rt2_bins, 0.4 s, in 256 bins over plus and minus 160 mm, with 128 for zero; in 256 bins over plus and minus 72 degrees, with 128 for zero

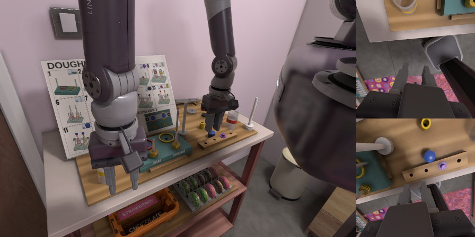R 311 -182 98, 0 1 -100, -54 -84 -1, 25. L 367 190 126, 0 0 -100, -65 -76 0, 33. Base. Camera 148 371 438, 42 -76 -49, -85 -52 7

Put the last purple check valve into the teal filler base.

0 111 82 113 128 128 153 188 128 128 128 128 128 128 166 128 128 128
